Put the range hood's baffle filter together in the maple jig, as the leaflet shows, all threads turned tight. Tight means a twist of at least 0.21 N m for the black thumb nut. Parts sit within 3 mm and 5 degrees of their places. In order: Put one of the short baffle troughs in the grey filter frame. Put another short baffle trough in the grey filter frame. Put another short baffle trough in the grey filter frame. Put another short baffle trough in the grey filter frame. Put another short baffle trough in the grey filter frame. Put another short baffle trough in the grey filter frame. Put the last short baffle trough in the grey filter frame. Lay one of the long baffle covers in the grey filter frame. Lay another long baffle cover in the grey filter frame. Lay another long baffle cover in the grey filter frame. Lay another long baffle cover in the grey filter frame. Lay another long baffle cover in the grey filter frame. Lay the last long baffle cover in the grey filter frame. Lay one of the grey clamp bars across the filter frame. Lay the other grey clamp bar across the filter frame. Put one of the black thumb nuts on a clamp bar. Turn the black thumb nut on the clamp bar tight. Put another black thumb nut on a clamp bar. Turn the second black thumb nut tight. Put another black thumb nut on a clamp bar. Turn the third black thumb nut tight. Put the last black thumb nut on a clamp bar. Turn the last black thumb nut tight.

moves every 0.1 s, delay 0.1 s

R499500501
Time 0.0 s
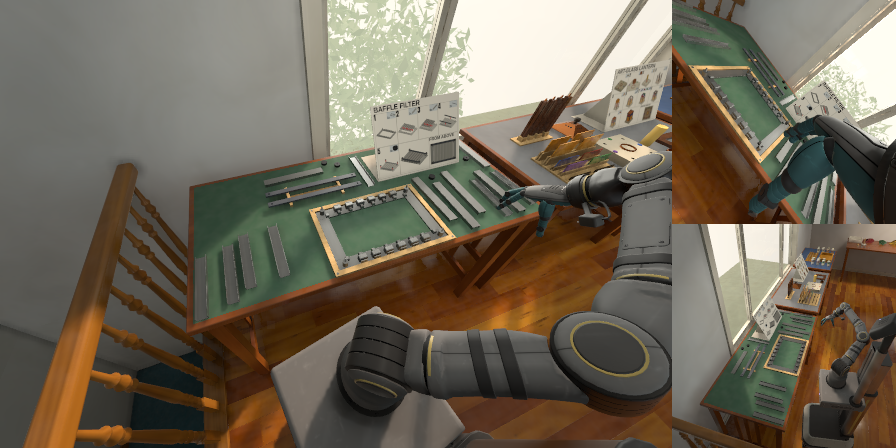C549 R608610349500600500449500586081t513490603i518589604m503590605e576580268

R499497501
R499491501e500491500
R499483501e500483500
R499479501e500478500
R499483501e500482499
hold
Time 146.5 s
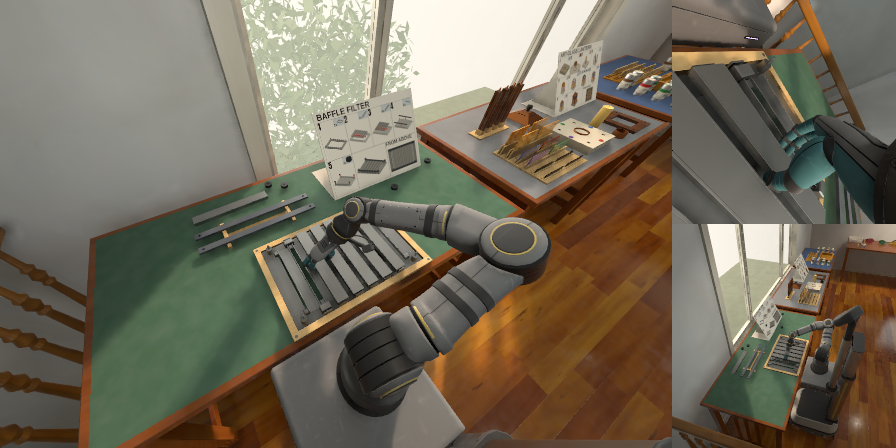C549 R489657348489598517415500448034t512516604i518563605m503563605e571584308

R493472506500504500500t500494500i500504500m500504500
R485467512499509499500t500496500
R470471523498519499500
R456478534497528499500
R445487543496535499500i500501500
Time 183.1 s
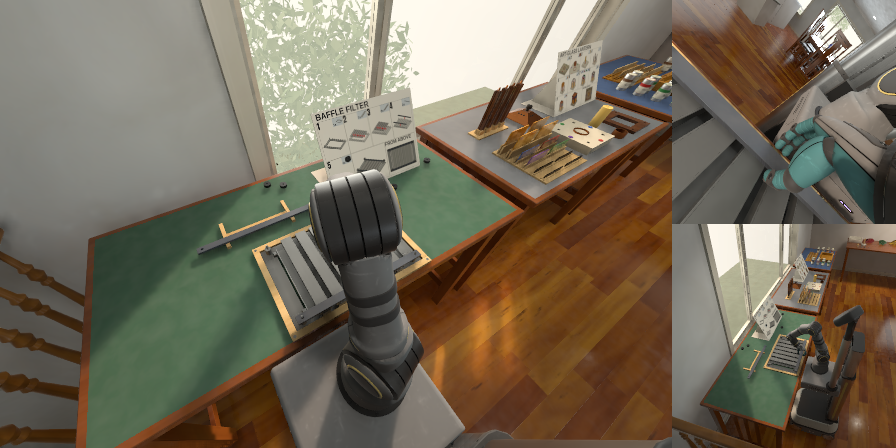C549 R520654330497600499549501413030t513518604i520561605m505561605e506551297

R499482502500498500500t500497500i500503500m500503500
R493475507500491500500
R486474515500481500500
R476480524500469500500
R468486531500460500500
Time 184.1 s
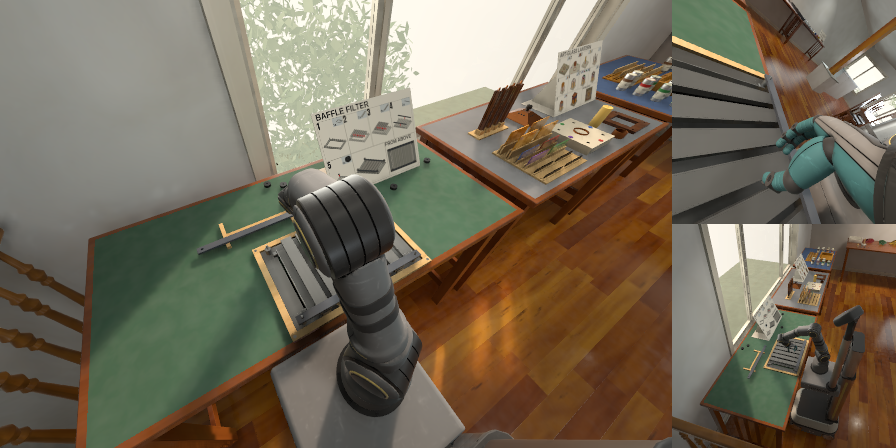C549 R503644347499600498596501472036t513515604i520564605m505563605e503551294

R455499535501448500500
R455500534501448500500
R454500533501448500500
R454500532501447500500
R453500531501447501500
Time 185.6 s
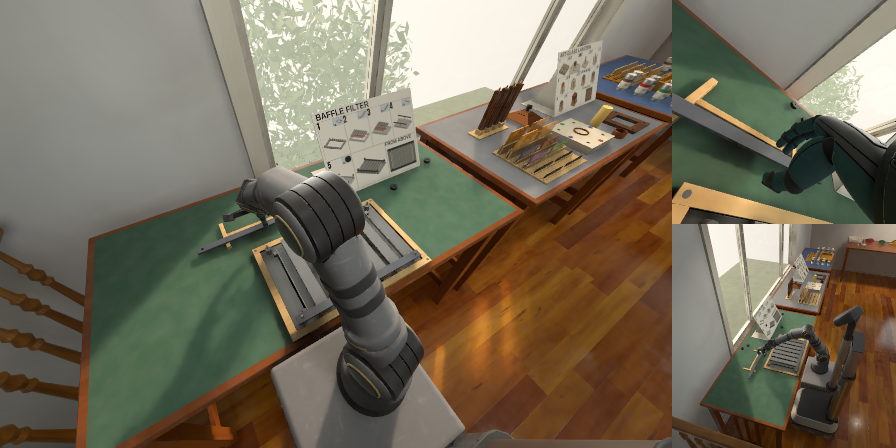C549 R444645380502600500468501595036t513515604i520564605m505563605e497557304

R477510512501476502500
R488512508
R495510504500494502500
hold
R500503501
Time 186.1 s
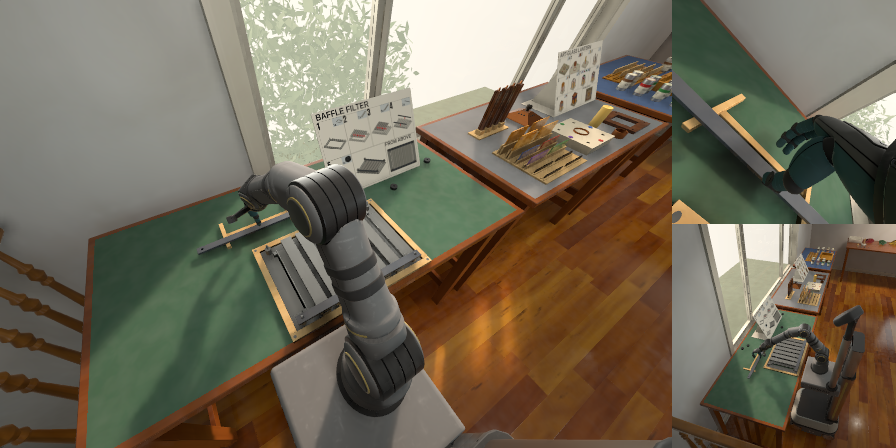C549 R438648384500600500449500586036t513515604i520564605m505563605e498561312

hold
R501500500500500500500
R501500500
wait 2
R502507501
R503514502500501500500
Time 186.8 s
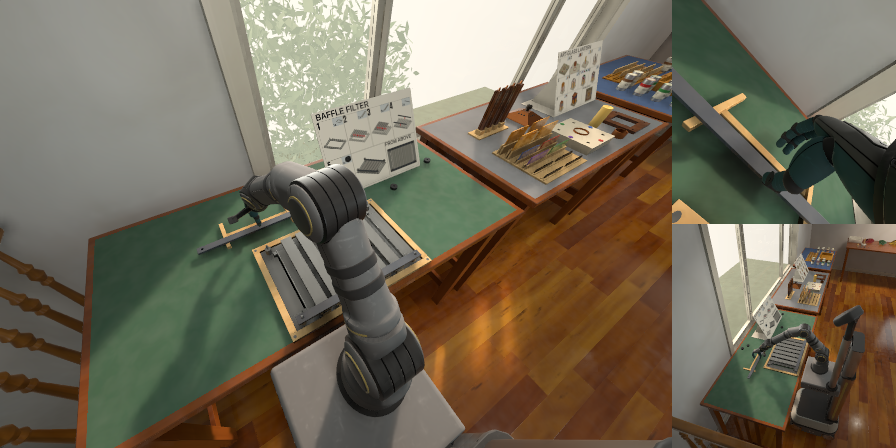C549 R438649383500600500449500586036t513515604i520564605m505563605e498561312

R503519502
R502520502
R501518501
R501515501t500503500i500497500m500498500
R500511500t500506500i500495500m500496500
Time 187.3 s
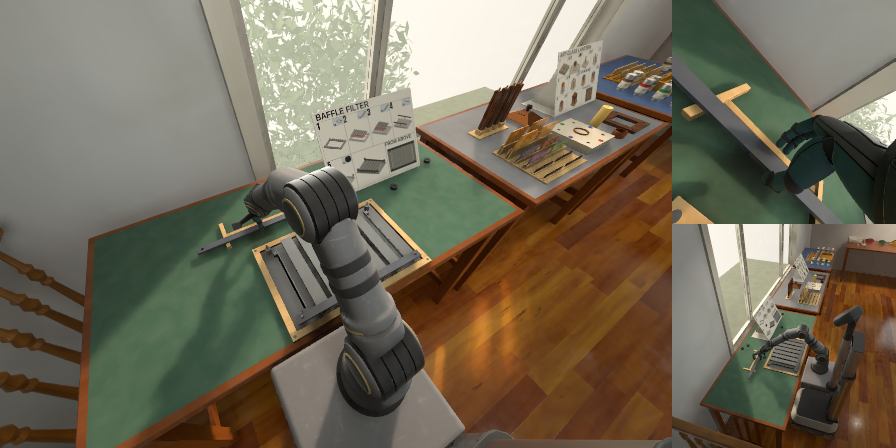C549 R439656384500600500449500586035t513516604i520563605m505563605e495564314

R501507501i500495500m500496500
R501504500t500505500i500495500m500496500
R500502500t500504500i500495500m500496500
Rt500504500i500495500m500496500
Rt500504500i500495500m500496500
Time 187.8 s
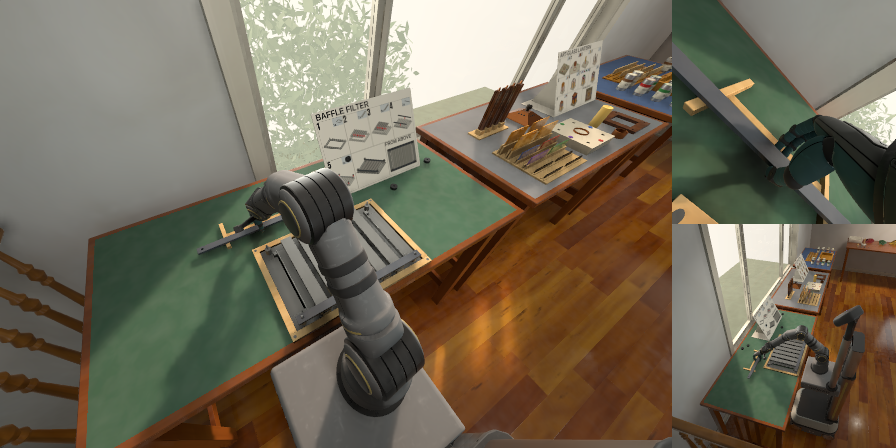C549 R439658384500600500449500586021t513523604i520556605m505557605e494564314

Rt500499500i500501500m500496500
Rt500501499i500498499m500499500
Rt500506498i499496499m500499499
Rt500508498i499495499m500499499
Rm500498499
hold
R501499500499499499500t501506499
R501498500
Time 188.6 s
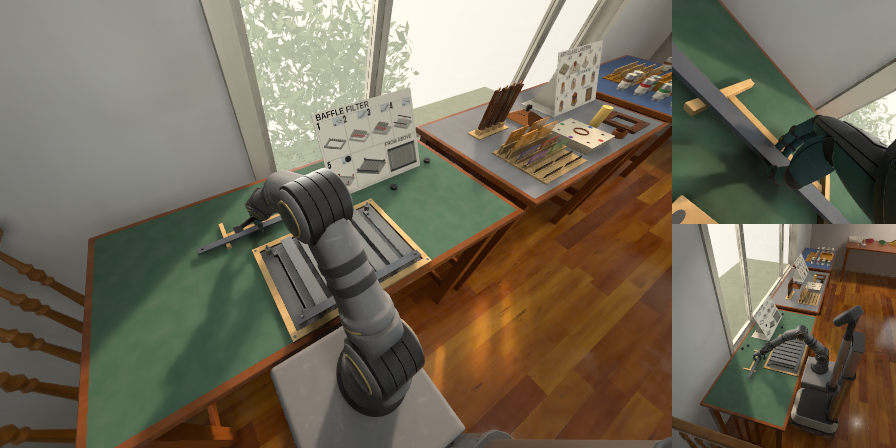C549 R439658384500600500449500586018t513524604i520555605m506555605e494564314

R501495501
R501490501500500500500
R501484501
R502473500
R507464500
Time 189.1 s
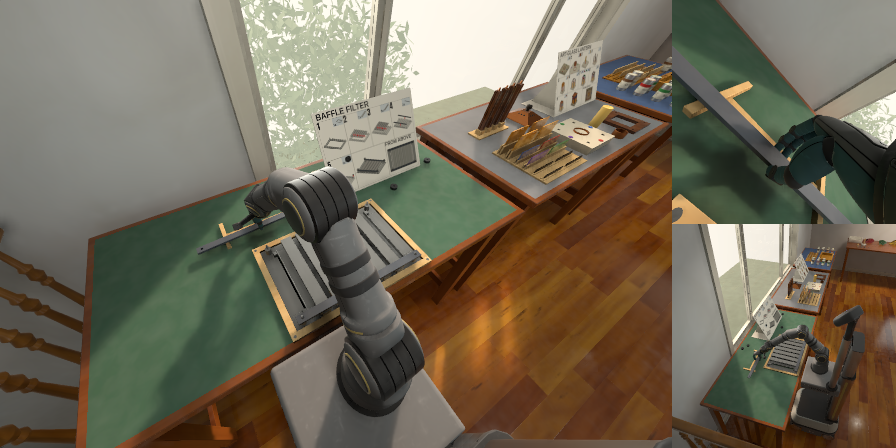C549 R439654384500600500449501586019t513524604i520555605m506555605e496563313

R523461500
R541465499
R558476499
R568486499
R573494499
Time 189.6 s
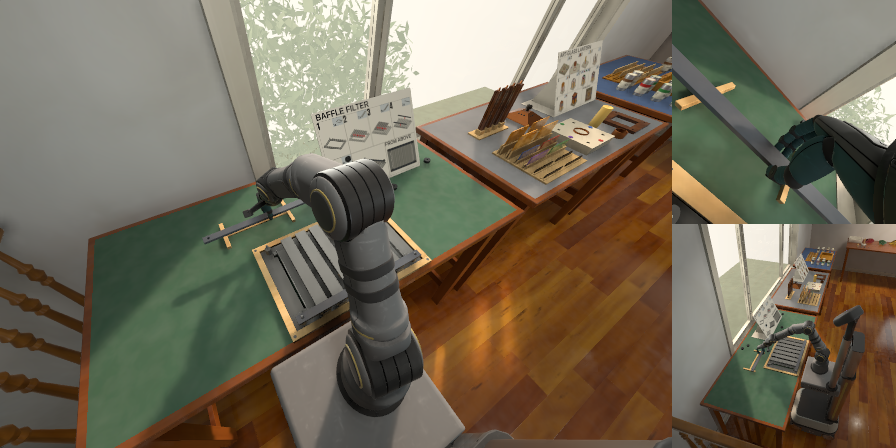C549 R452643384500600500449500586019t513524604i520555605m506555605e506557309

R575497499
R572500499
R568502499
R557507499
R546512500
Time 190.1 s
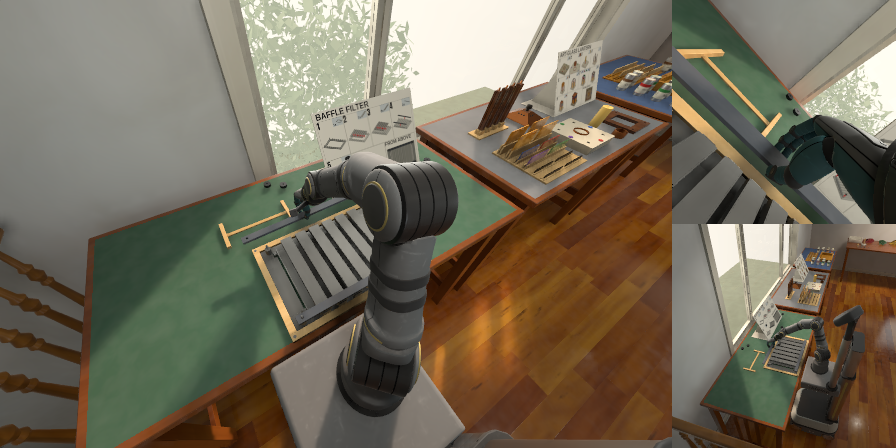C549 R481643383500600500449500586019t513524604i520555605m506555605e524552303

R529515500
R516516500
R507512500
hold
hold
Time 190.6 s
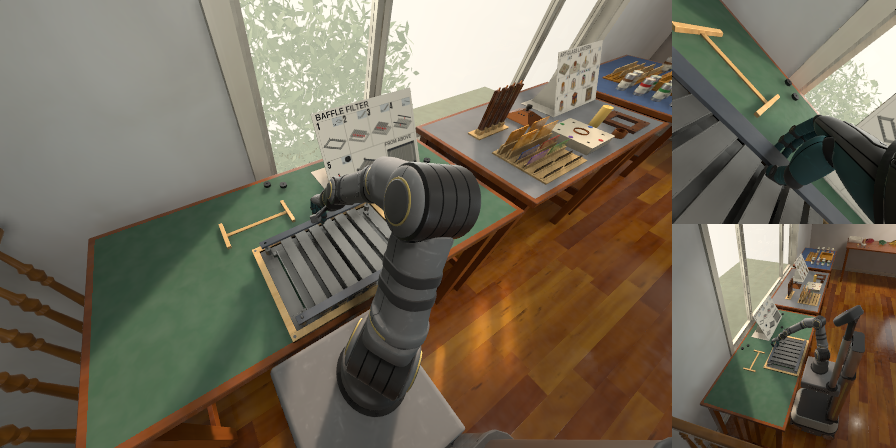C549 R489648383500600500449500586019t513524604i520555605m506555605e528553305

hold
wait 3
R500500501500501500500
R501502501500502501500
R501503501
R501504501
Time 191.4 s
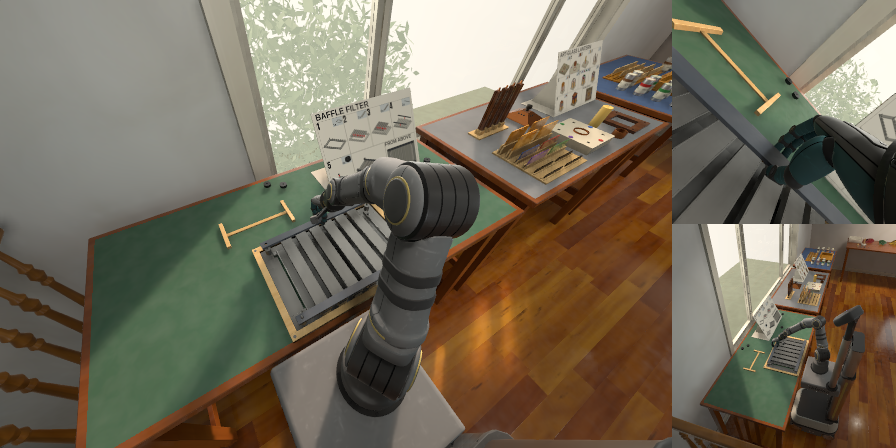C549 R489649383500600500449500586019t513524604i520555605m506555605e528554305

R500504501
R500504500
R500503500
hold
hold
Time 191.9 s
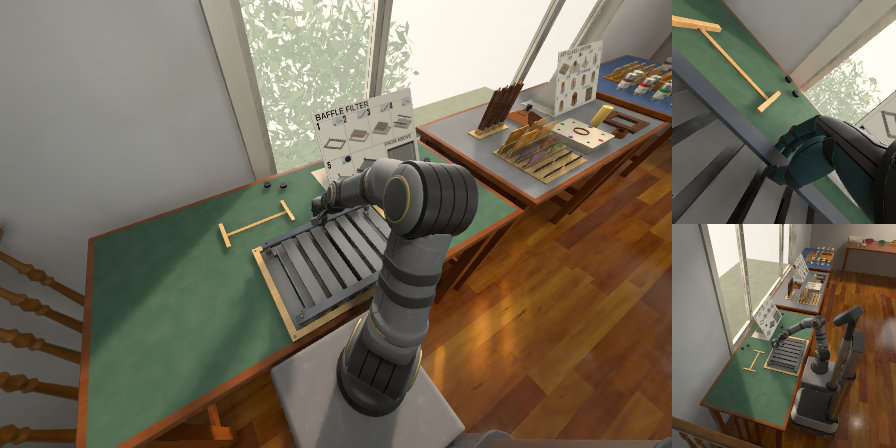C549 R489651383500600500450500587019t513524604i520555605m506555605e529554306

hold
hold
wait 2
R500502501
R500504501
R500506501
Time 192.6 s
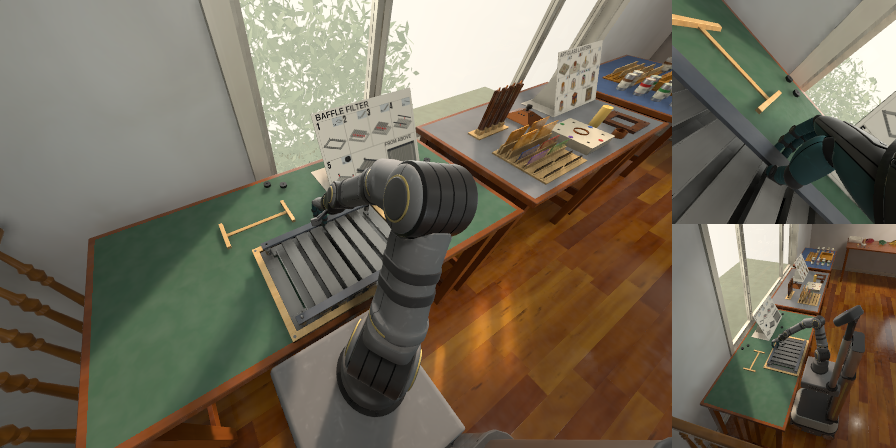C549 R489651383500600500450500587019t513524604i520555605m506555605e529554307

R500506500
R500505500
R500504500t500505499i500497499
Rt500502500i500499500m500499500
Rt500499500i500501500m500501500
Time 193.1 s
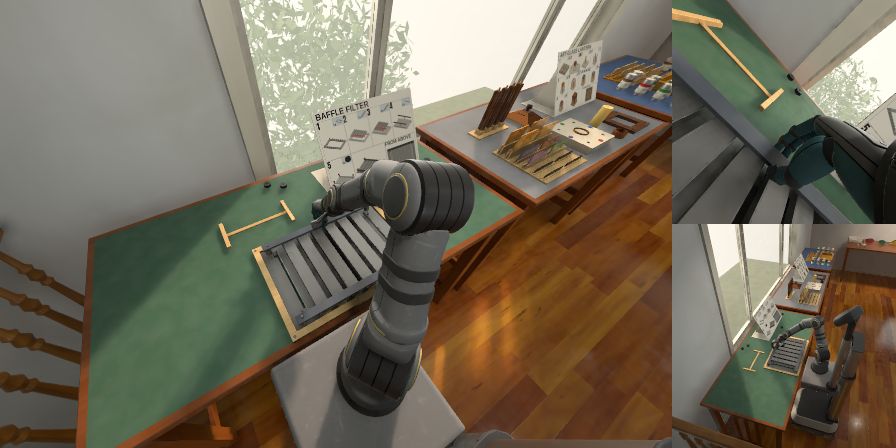C549 R489654383500600500450500587019t513524604i520555605m506555605e529555308

R500500500t500499500i500502500m500502500
Rt500498500i500502500m500502500
Rt500498500i500503500m500503500
Rt500497500i500504500m500503500
Rt500497500
hold
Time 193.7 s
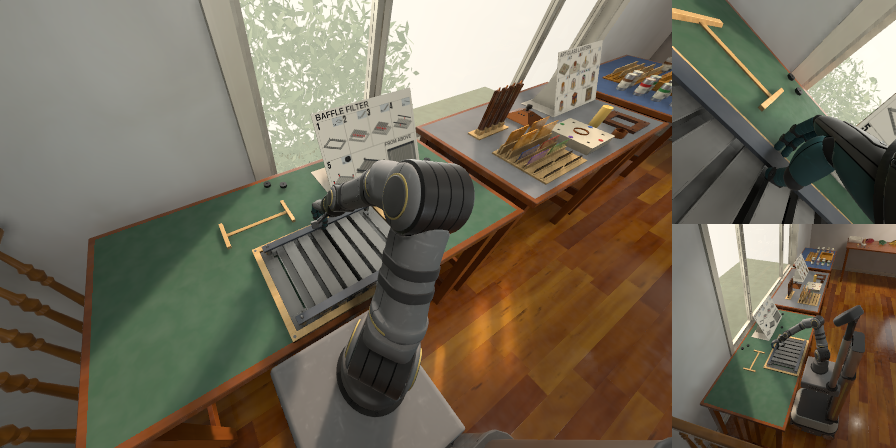C549 R489654383500600500450500587027t512520605i520559606m506559605e529555308

hold
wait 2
R500494501
R500488501t500498500i500502500m500502500
R500481500t500494500i500505500m500506500
R500477500
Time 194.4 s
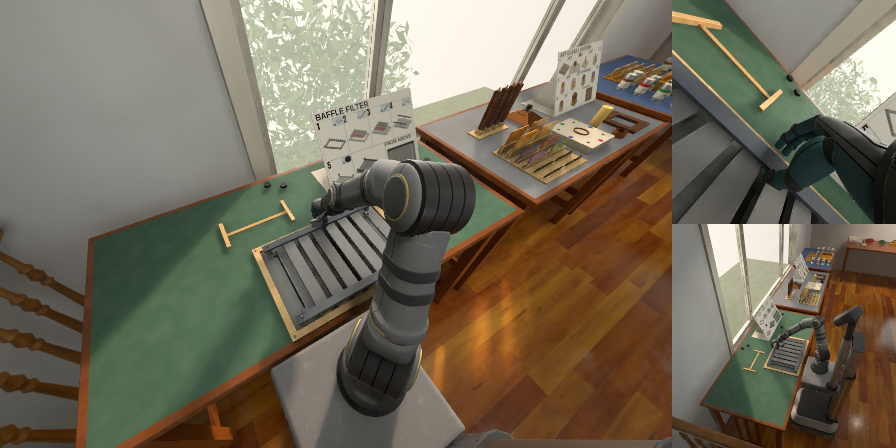C549 R489651383500600500450500587033t512517605i520563606m506562605e529554307

R500478500
R500482500
hold
R500494501
hold
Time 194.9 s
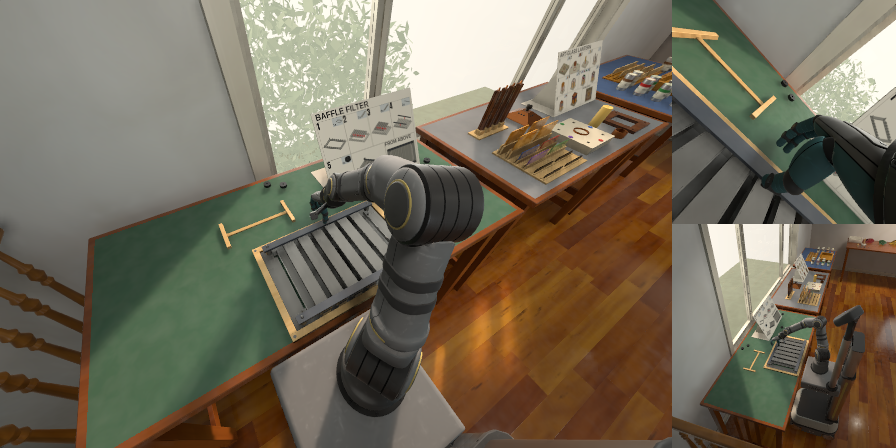C549 R489645383500600500450500587040t512513605i520565606m506566605e528552303

hold
hold
hold
B500495500
B500485500
B500474500
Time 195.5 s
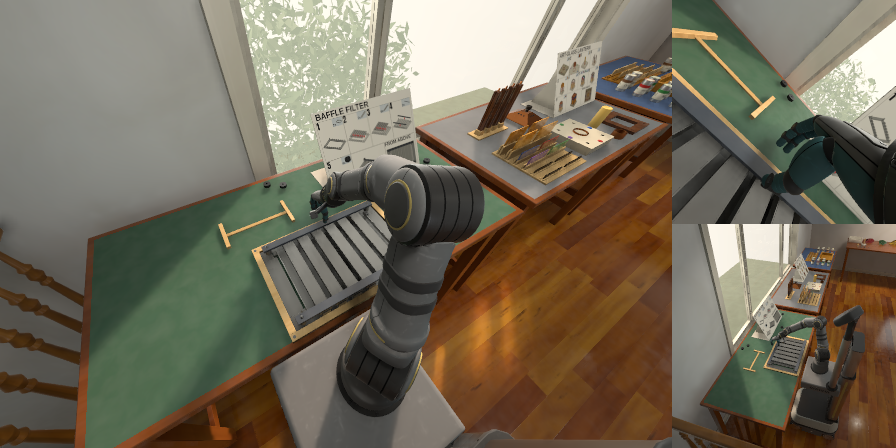C549 R489644384500600500450500587040t512513605i520565606m506566605e529552303

B500464500
B500455500
B500447500
B500441501
B500436501
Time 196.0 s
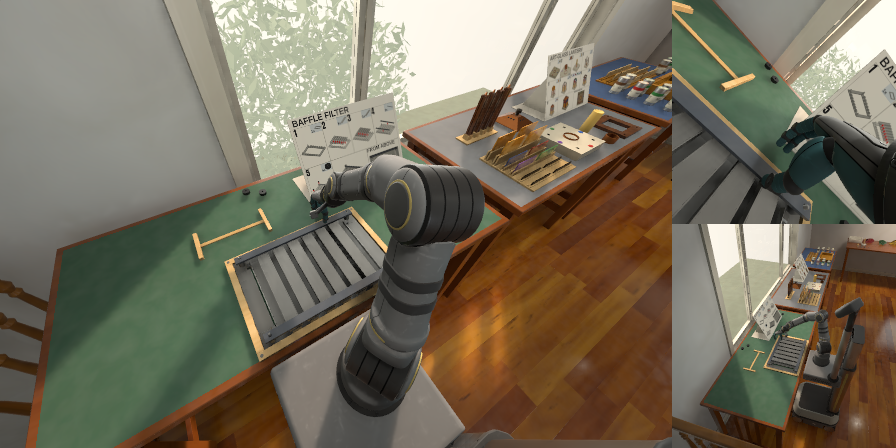C549 R489644384500600500450500587040t512513605i520565606m506566605e528552303

B500433500
B500432500
B500433500
B500435500
B500439501
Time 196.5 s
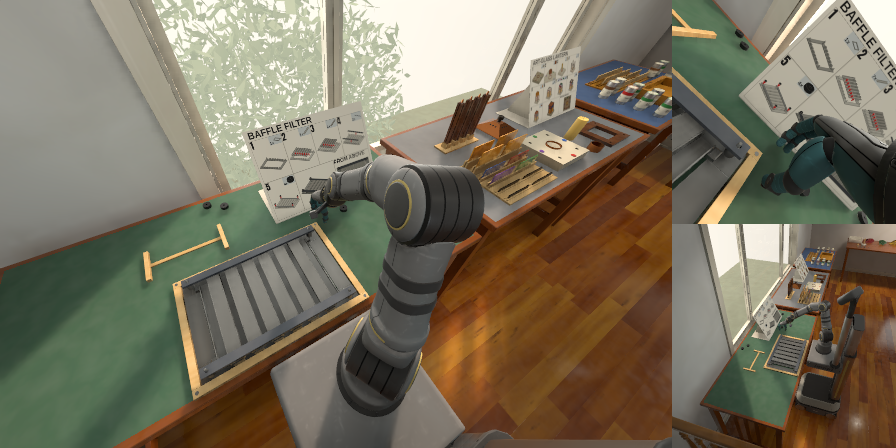C549 R489644383500600500450500587040t512513605i520565606m506566605e528552303

B500445501
B500453500
B500462500
B500471500
B500481500
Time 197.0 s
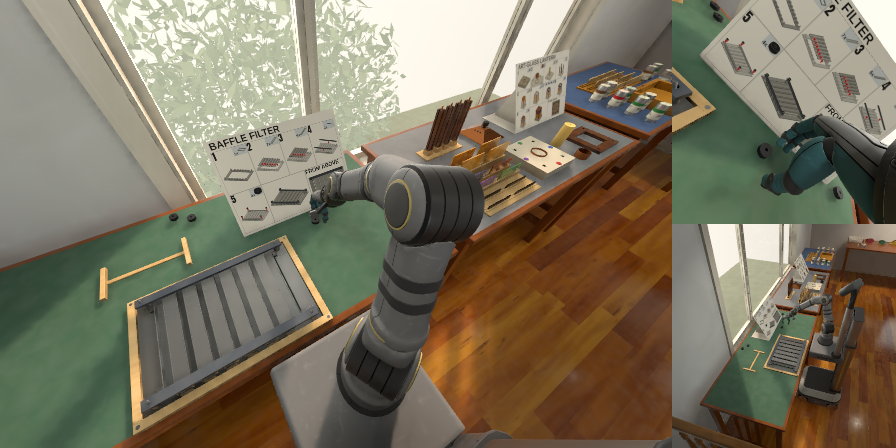C549 R489644383499600500450500587040t512513605i520565606m506566605e526552302

B500491500
hold
hold
hold
hold
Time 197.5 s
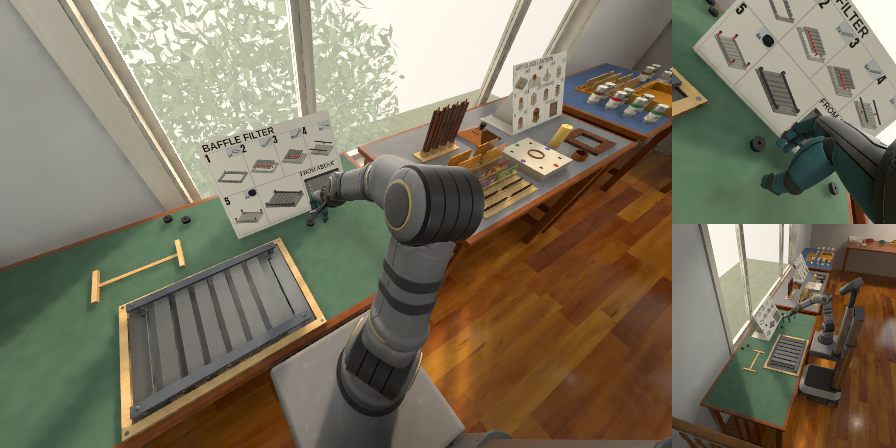C549 R489644383500600500450500587040t512513605i520565606m506566605e528552303

R508500506500501500500
R516500513500503500500
R527500523500506500500
R537500532500508500500
R545500543500510500500
R551500552500511500500
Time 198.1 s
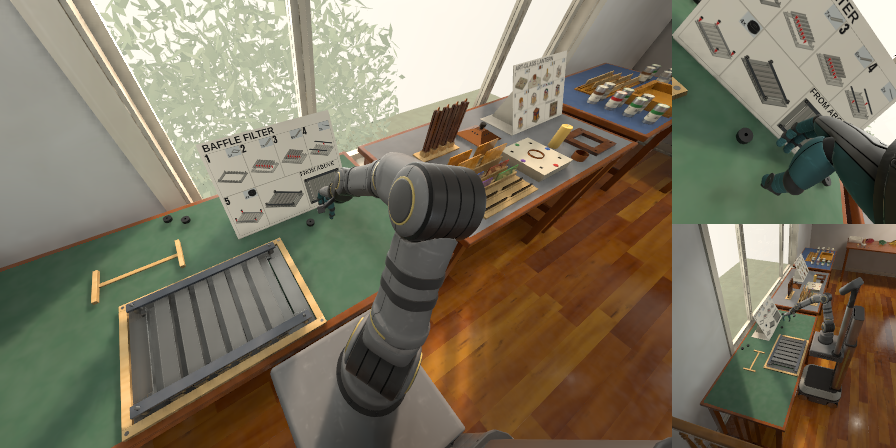C549 R496644389499600500455500589040t512513605i520565606m506566605e530554305

R550500562500513499500
R547500568500513499500
R539502572501513499500
R532504572501513499500
R524510564501511499500
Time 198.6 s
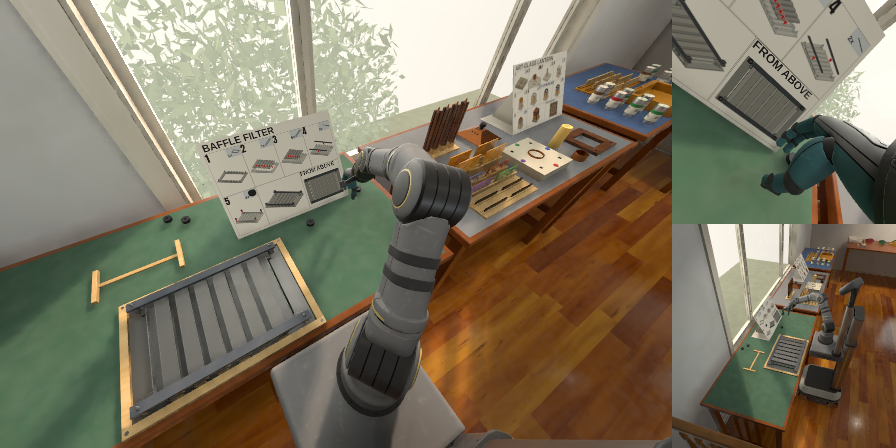C549 R514644413499600499470501595040t512513605i520565606m506566605e534563319

R517515552501509499500
R510519534
R505519519
R501514508
R500508503501501500500
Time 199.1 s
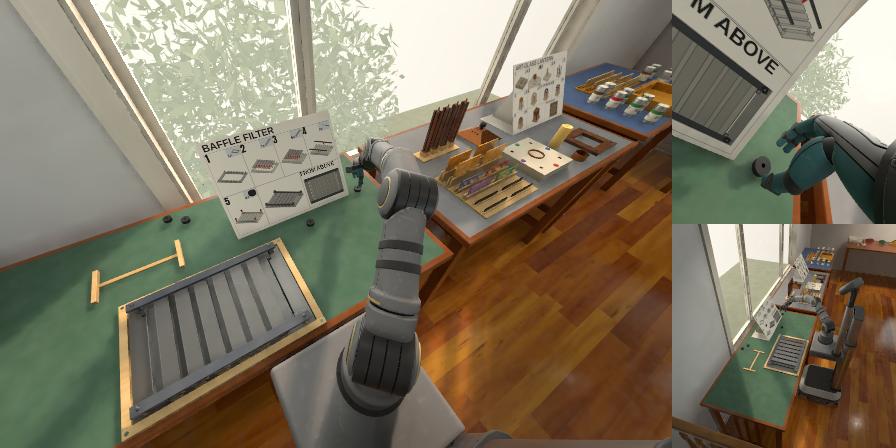C549 R521650432500600499480501598040t512513605i520565606m506566605e532578332

hold
hold
hold
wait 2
R499503499
R499507499
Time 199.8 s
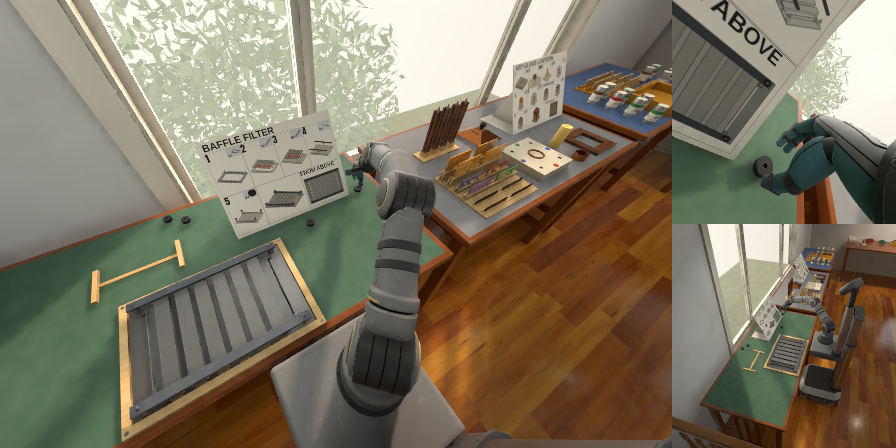C549 R521652432500600500481500598040t512513605i520565606m506566605e532579333

R500513499
R500516500
R500517500
R500515500t500504500i500496500m500497500
R500511500t500506500i500494500m500495500
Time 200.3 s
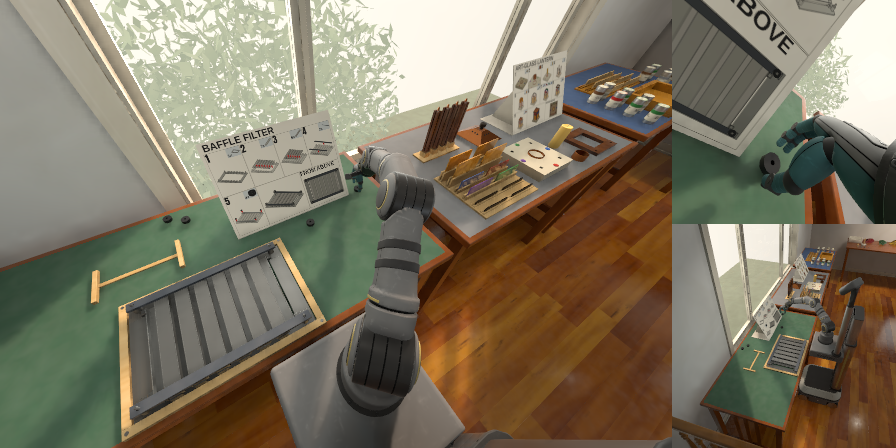C549 R521657432500600500481500598040t512513605i520565606m506566605e532581334

R500507500t500506500i500494500
R500504500t500505500i500495500m500495500
R500502500t500501500i500499500m500498500
Rt501509498i499495499m500496499
Rt500502500i500499500m500498500
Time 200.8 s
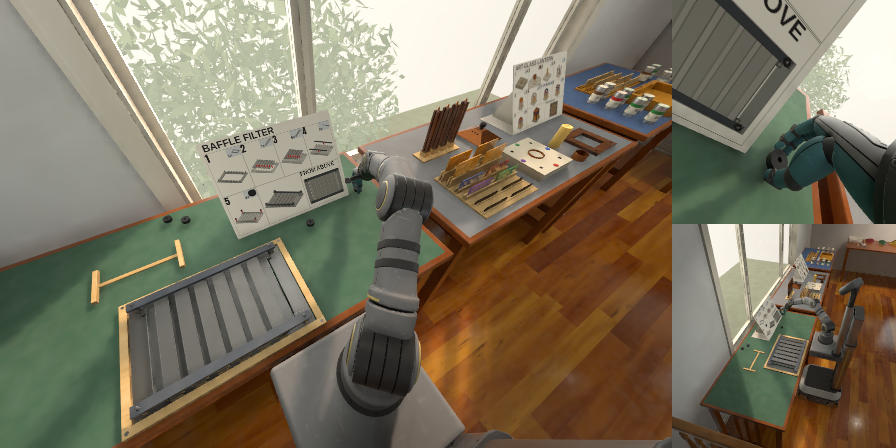C549 R521660432500600500481500598026t513520605i520558606m506560605e532582335

Rt501506498i500496499m500497499
Rt501511497i499493498m499495498
R500498500
R500491500m500496499
R500480499
